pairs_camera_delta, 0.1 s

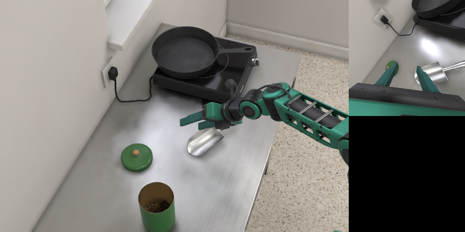R 60 27 1595, -62 22 75, 78 17 60, 69. Camera 1377, -4 -63 -77

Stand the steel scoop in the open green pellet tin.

position x=+61 y=-18 z=+6 rotation rx=-11.4 ry=+4.2 rz=+11.3 grip=-16
